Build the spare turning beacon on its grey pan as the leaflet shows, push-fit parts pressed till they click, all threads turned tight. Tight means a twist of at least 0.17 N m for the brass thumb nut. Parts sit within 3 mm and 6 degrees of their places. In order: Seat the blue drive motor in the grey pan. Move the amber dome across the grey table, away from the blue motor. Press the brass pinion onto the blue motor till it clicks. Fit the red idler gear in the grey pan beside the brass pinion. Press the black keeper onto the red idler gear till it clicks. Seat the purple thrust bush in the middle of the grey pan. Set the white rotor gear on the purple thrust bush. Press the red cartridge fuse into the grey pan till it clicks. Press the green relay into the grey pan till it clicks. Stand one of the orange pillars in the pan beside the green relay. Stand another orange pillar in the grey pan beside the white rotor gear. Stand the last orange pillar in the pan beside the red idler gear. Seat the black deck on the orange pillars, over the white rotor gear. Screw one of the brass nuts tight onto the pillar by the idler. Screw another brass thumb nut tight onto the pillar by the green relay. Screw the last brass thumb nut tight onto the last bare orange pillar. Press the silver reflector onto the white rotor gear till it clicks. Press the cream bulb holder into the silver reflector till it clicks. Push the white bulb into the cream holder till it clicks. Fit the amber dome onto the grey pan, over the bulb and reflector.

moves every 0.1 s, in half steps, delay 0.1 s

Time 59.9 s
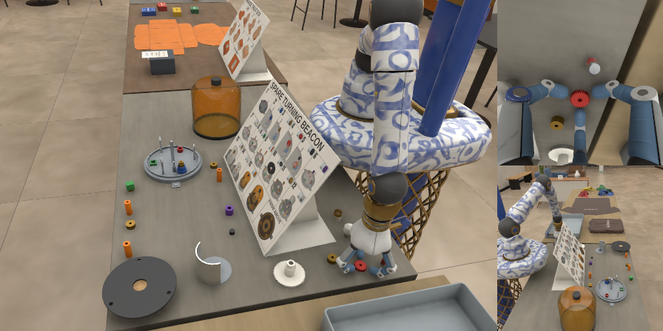C537 R571684393500600500485500401039t500472633i524514632m476514633e568550432

R500504500
R500504500
R502504501
R500500500
hold
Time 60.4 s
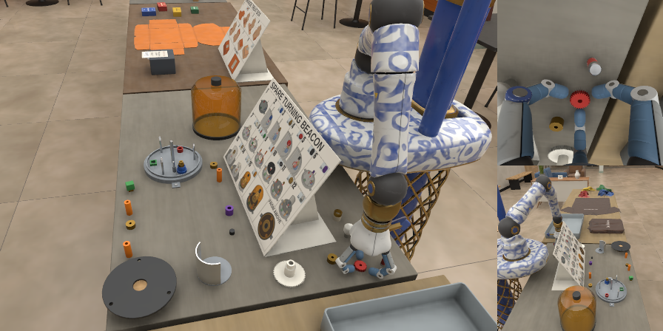C537 R570684393500600500485500401038t500473633i524514632m476513632e568550432

R500500500
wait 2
Rm500501501
Rt500503500i497499500m503499500
Rt500505500i496498500m504498500
Ri496498500m504498500
R502500501500498500500t500504500i496498500m504498500
Rt500503500i496498500m504498500
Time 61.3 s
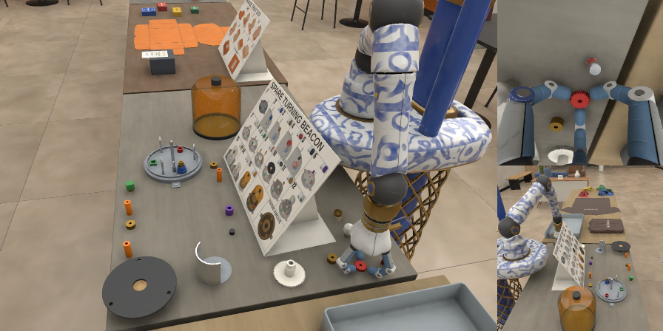C537 R571684393500600500485500401031t500477633i520512632m480512632e568550432

R500500500t500503500i496498500m504498500
Rt500503500i496497500m504497500
R499502502500498500500t500499500i499499500m501499500
Rt500501498i497498498m503498498
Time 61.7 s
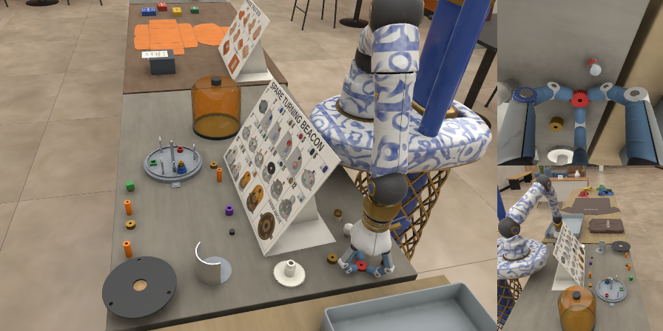C537 R571684393500600500486500401024t500480633i517510633m483510633e568550432

Rt500502498i496498497m504498497
R500502500t500504498i495497497m505497497
R500500500500498500500
Ri496498498
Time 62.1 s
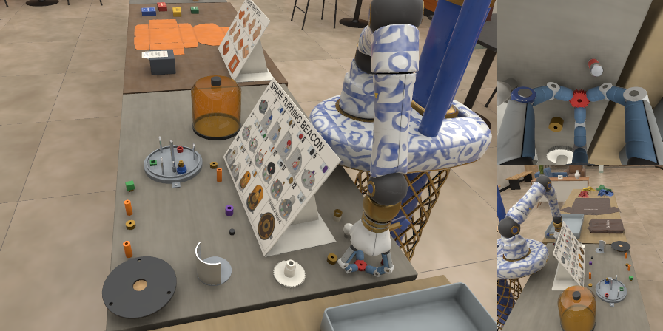C537 R571685393500600500487500401023t500480632i516509632m483510632e568550432

hold
hold
R500486500
R500468500
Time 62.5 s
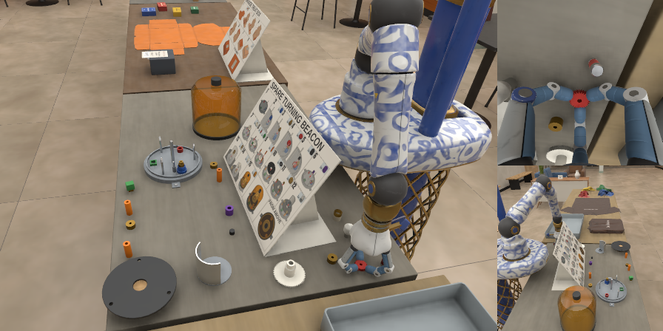C537 R571683393500600500488500401022t500480632i516509632m483509632e568550432

R500446500
R500426500
R500406500
R500394500
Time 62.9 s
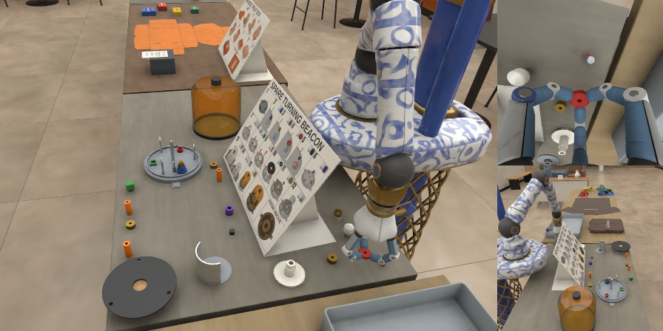C537 R571671393500600500488500401022t500480632i516509632m483509632e568543437

R499390502
R500388500
R499388497
R499388497
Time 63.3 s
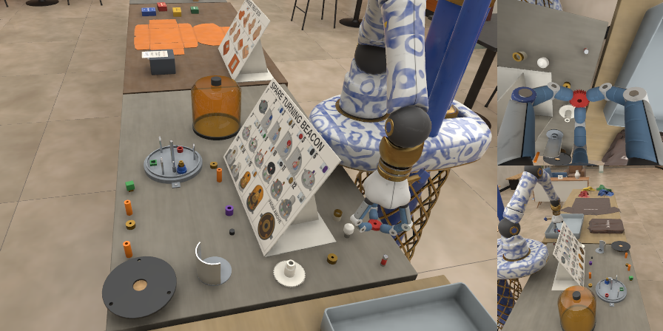C537 R571647393500600499488499401022t500480632i516509632m483509632e569529450

R500390500503500499500
R498390499
R494390500
R481398506
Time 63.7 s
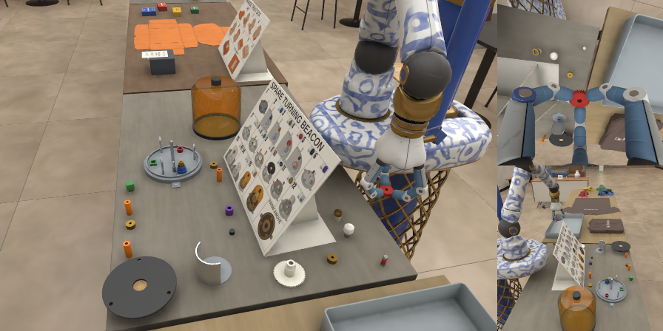C537 R570623393500600500488500401022t500480632i516509632m483509632e573521462

R451430518501504498500
R417468527500508500500
R398500532500510500500
R395516535502508501500
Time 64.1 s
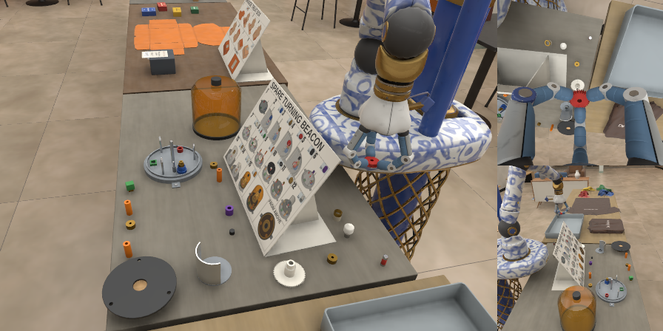C537 R558611398500600500484500401022t500480632i516509632m483509632e573517471

R397524536502508501500
R397526536500510500500
R398526539500510500500
R398524539499508502500
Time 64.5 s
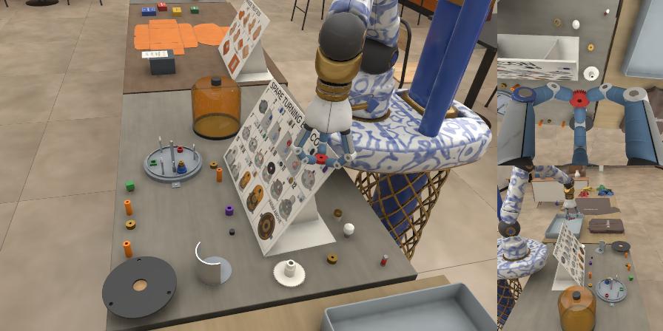C537 R535616406501600500477501403022t500480632i516509632m483509632e566518472

R401526542499508502500
R401526546499510502500
R404524550500510500500
R407524553500508500500
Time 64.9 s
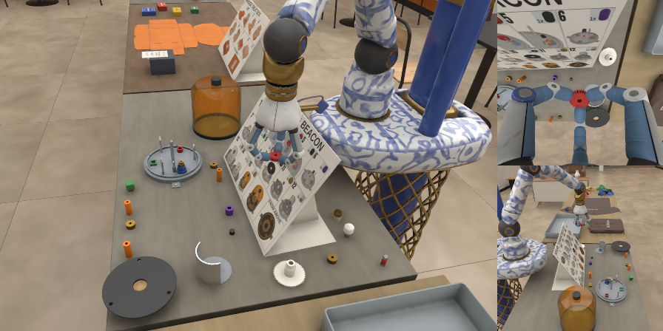C537 R514621416501600500471500404022t500480632i516509632m483509632e557521473

R410526558499508502500
R410526562501510503500
R413524566501510503500
R417526567499508502500
